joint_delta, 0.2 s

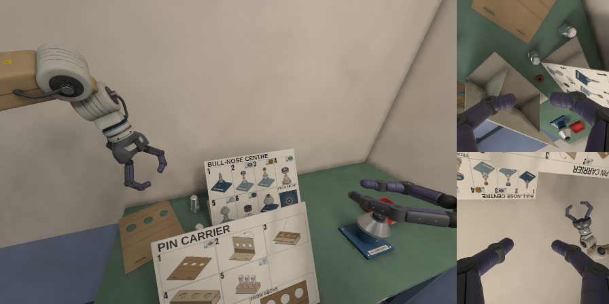R joints 127 71 -114 137 -14 1 24, 386 -124 430, 47 84 -27, -84 51 15, 50, tips 0 -34 146, 0 33 146. L joints 145 56 -128 105 -73 34 -42, 390 351 327, 17 -27 -95, 98 1 17, 38, tips 0 28 130, 0 -27 131. Torso joints 583. Base. Head 19 29. Camera 102 30 629, 82 29 -49, 33 -94 0

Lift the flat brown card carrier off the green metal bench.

R403524478475630546343501t500500500i500500500 L489534498511496457578501t500500500i500499500 B500500500
